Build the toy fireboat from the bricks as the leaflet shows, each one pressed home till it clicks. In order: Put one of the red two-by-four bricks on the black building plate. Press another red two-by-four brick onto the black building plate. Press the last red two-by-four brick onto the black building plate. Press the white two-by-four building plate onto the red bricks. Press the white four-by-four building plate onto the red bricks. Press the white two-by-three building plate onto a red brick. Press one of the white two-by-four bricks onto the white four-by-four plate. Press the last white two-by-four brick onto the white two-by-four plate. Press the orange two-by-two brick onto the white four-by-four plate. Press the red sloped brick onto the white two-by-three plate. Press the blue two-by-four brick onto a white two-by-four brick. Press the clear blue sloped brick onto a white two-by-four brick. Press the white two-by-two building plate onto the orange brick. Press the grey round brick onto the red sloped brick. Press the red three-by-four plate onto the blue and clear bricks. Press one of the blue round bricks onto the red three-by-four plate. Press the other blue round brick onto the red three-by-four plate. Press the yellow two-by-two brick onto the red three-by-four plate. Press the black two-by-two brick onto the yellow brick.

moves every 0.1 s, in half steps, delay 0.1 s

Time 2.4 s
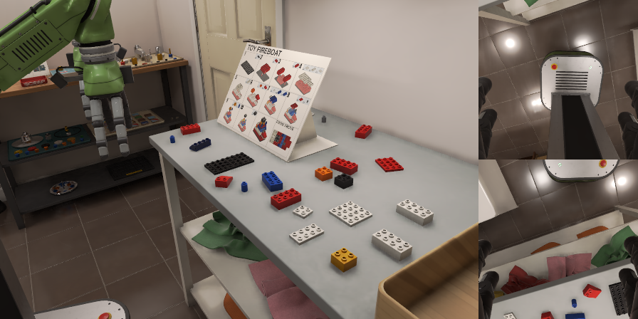C526 R435568422500600500479500598126t518426647i518574647m482574647r482426647e369533394 L408568479500600500521500402126t518574647i518426647m482426647r482574647e337533493

hold
R498504500 L498504500
R498518500e500520500 L498518500e500520500
R500536500e500536500 L500536498e500536500
R500546500e500544500 L500546500e500544500
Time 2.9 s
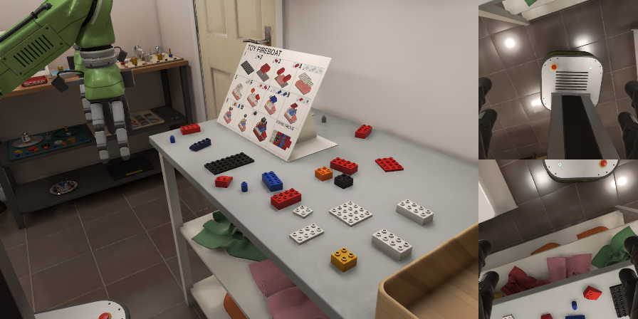C526 R435571422500600500479500598126t518426647i518574647m482574647r482426647e369535394 L407571479500600500521500402126t518574647i518426647m482426647r482574647e337535493

R498546500e500546500 L500546500e500546500
R498540498e500542500 L498540500e500542500
R498528498e502530502 L498526498e502530500
Re502514500 L498510498e502514500
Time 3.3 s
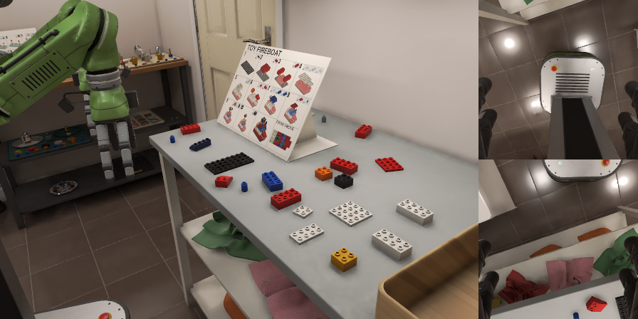C526 R435581422500600500479500598126t518426647i518574647m482574647r482426647e369545394 L408581479500600500521500402126t518574647i518426647m482426647r482574647e337545493

Le500504500
hold
R500500500 L500500500
hold
R502502500t500503500i500497500m500497500r500503500 L500500500500496500500t500497500i500504500m500504500r500496500
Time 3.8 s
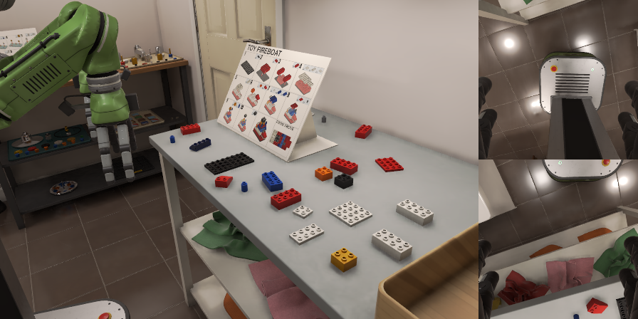C526 R435581422500600500479500598126t518426647i518574647m482574647r482426647e369547394 L408581479500600500521500402126t518574647i518426647m482426647r482574647e337547493

R515506496500504498500t500509500i500491500m500491500r500509500 L502504500500484500500t500491500i500509500m500509500r500491500
R531512491500508498500t500512500i500488500m500488500r500512500 L504506501500472500500t500488500i500512500m500512500r500488500
R546516483502510498500t500510500i500489500m500489500r500511500 L507510503500458502500t500490500i500511500m500511500r500489500
R553520475501514496500t500507500i500489500m500489500r500511500 L509512503498450502500t500493500i500511500m500511500r500489500
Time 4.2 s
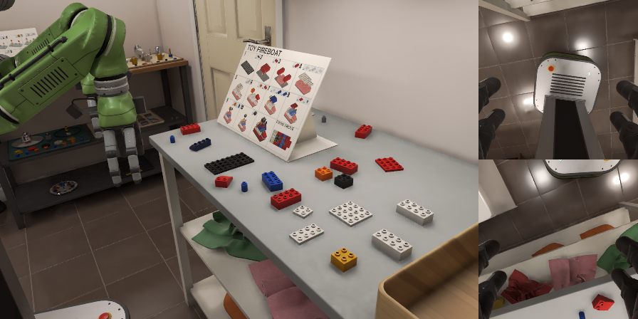C526 R440583421501600500483500599110t518437647i518563647m482563647r482437647e372548395 L408582479500600500536500407110t518564647i518437647m482437647r482563647e338547493

R552522467499514496500t500506500i500489500m500489500r500511500e527520506 L510510500498448500500t500494500i500511500m500511500r500489500
R546522458499514496500t500505500i500489500m500489500r500511500e522508500 L509510503500446500500t500495500i500511500m500511500r500489500
R539520453501514496500t500506500i500491500m500491500r500509500e516508497 L509512503500446502500t500494500i500511500m500511500r500489500
R534518448501514494500t500507500i500496500m500496500r500504500e512508496 L507512503498446502500t500493500i500511500m500511500r500489500
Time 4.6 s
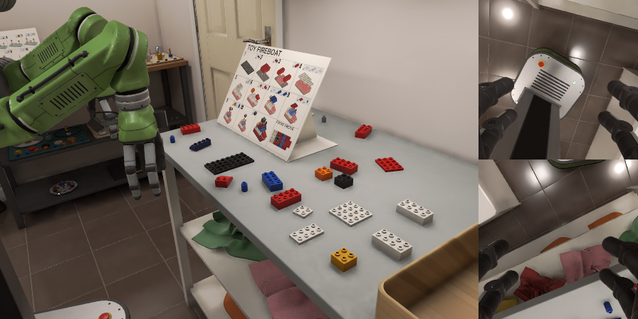C526 R451588413502600500494500600090t518444647i518550647m482550647r482450647e379552396 L411585480499600499570500429090t518556647i518450647m482450647r482550647e340549492

R530518445499514494500t500508500i500497500m500497500r500503500 L506510501498446500500t500492500i500511500m500511500r500489500
R525516443499514494500t500499500i500495500m500495500r500505500 L506510501498446500500t500491500i500512500m500512500r500488500
R521514442499514494500t500508500i500480498m500480498r500520498 L509510503498446500500t500491500i500512500m500512500r500488500
R517516439499514496500t500502500i500500499m500500499r500500499 L509512503498446500500t500491500i500505500m500505500r500495500
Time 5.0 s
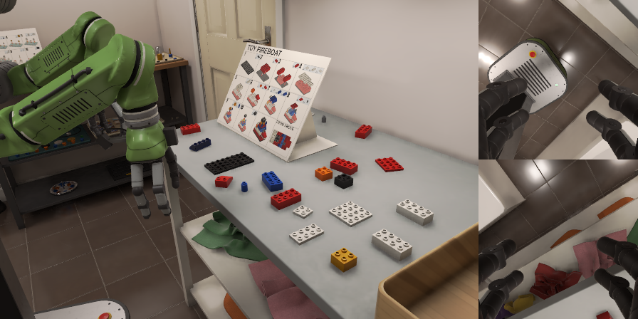C526 R458592400506600500504500600079t518450647i518545647m482545647r482455647e381554395 L413587480499600497593500464066t518546647i518463647m482463647r482537647e342552491

R513514443499512496500t500509499i500495499m500495499r500505499 L509512503498448500500t500491500i500505500m500505500r500495500
R510512450497510496500t500500499i500510500m500510500r500490500 L507510503498448500500t500489500
R506508461497508496500 L507510503498446498500t500497499i500508498m500508498r500492498
R504504471500506498500t500497500 L507512503500446498500t500489498i500520495m500520495r500480495e500512500
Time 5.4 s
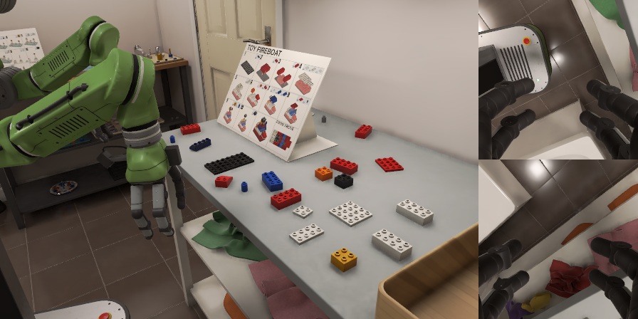C526 R461596388508600499513500599069t518456646i518542646m482542646r482458646e383557393 L415590481500600495600500504048t518534647i518469647m482469647r482531647e344555491

R500500486500504498500e502498498 L507512503500446500500t500499500i500501500m500501500r500499500e500508500
Re500498500 L506512501498446500500t500491499i500507499m500507499r500493499e502512500
R498500500e498498500 L508510501498446498500t500501500i500490502m500490502r500510502e500512500
L507510503498446498500t500501500
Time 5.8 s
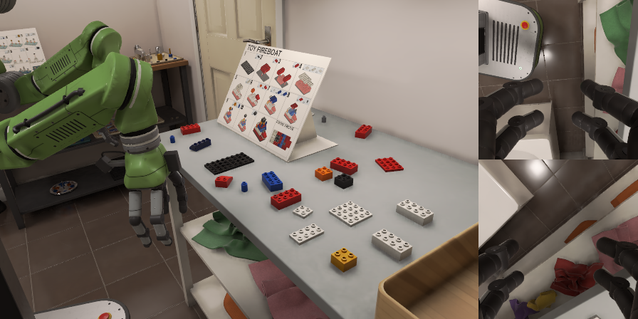C526 R462596386509600499515500599076t518454646i518546646m482546646r482454646e383557393 L417593481503600494590500544033t518527646i518478645m482478645r482522645e344558491

L507512503498446498500t500503501e494506501
L507512503500446498500e494500501
Re500498500 L506510501500446498500e496508501
L506512501500446498500
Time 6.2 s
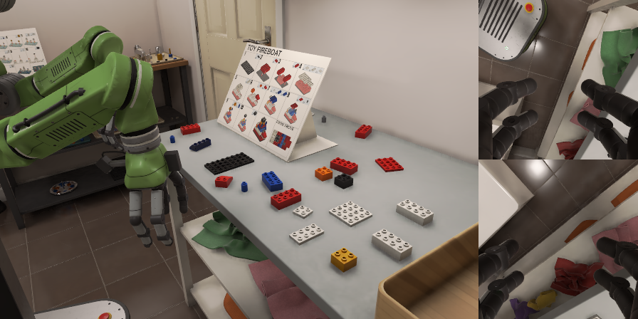C526 R462596386509600499515500599076t518454646i518546646m482546646r482454646e383556393 L419596482506600495564500577042t518530647i518471646m482471646r482529646e343560491

L507512503497446496500
L509510503499446496500
L506510501500450498500
L506508501500456498500
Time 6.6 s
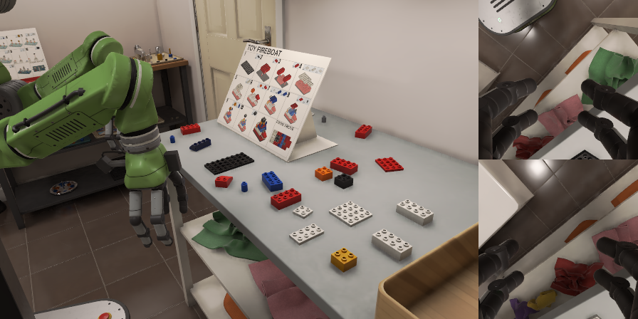C526 R462596386509600499515500599076t518454646i518546646m482546646r482454646e383556393 L421598482509600498528500596043t518530647i518471646m482471646r482529646e344564491

L504506501500466498500
L500504500500476500500
L498502500500488500500
hold
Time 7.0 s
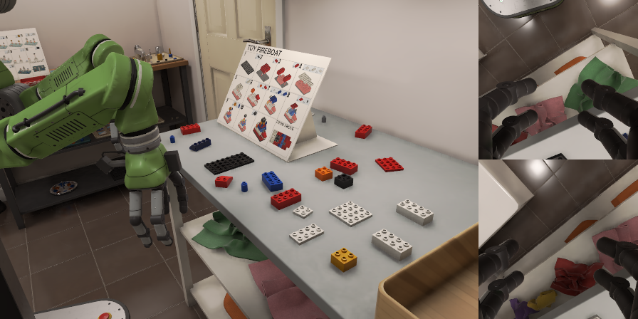C526 R462596386509600499515500599076t518454646i518546646m482546646r482454646e383556393 L422600482510599500505500600043t518530647i518471646m482471646r482529646e345567491

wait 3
R496498501
hold
L496498501
R498498500
hold
hold
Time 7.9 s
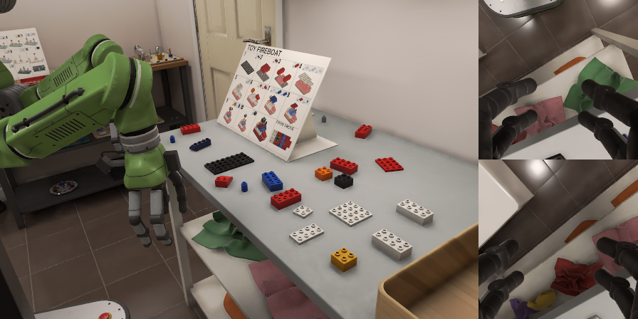C526 R462596386509600499515500599076t518454646i518546646m482546646r482454646e383556393 L422600483510599500505500600043t518530647i518471646m482471646r482529646e345567491

B500502499
B499507497
B498515494
B497522492
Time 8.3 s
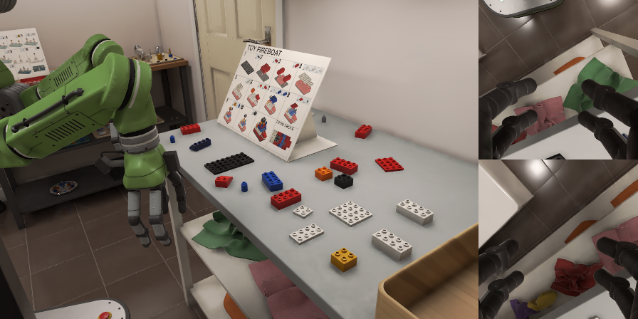C526 R461596386509600499516499599076t518454646i518546646m482546646r482454646e382556394 L422600483510599500506499600043t518530647i518471646m482471646r482529646e345567492

R495494507498500500500 B496529489
B495536486
B494542483
B494547481
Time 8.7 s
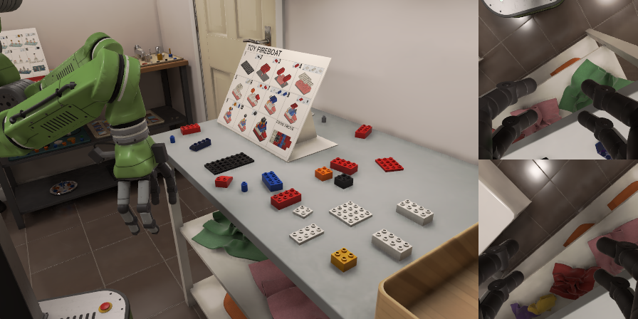C526 R454596395508600498520500598076t518454646i518546646m482546646r482454646e376556404 L418600494510599499510500600043t518530647i518471646m482471646r482529646e342567504

B494552480
R498500502 B493557478
B492561476
B492564475
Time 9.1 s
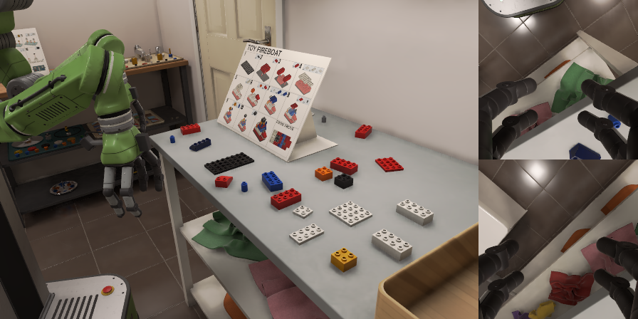C526 R443596411508600498526500597076t518454646i518546646m482546646r482454646e367556424 L414600511510599499516499599043t518530647i518471646m482471646r482529646e339567525

B492566474
B492568473
B492568473
B492567473
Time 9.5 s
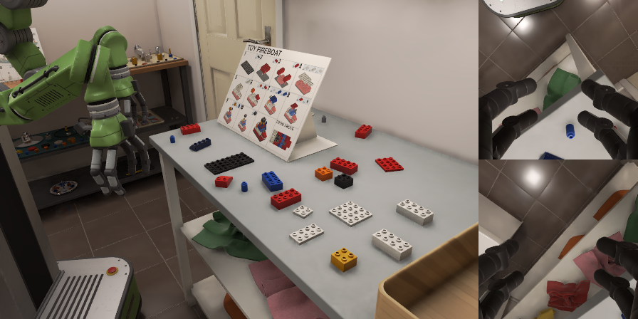C526 R431596431508600497534500594076t518454646i518546646m482546646r482454646e356556449 L411600533510599498524500597043t518530647i518471646m482471646r482529646e337567553

L500500500 B492567474
B492566474
B492563475
B492560477
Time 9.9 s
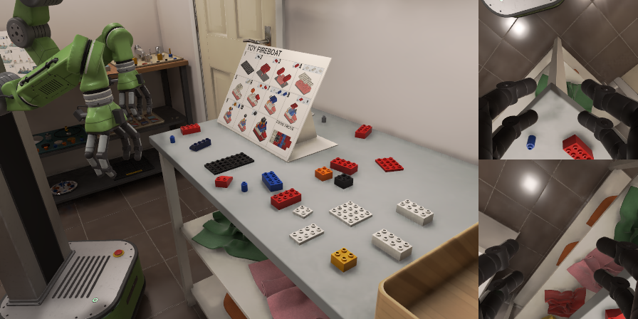C526 R421596452508600496541500591076t518454646i518546646m482546646r482454646e348556476 L409600555510599497532500595043t518530647i518471646m482471646r482529646e337567581

B493556478
B494551480
B494546482
B495540484
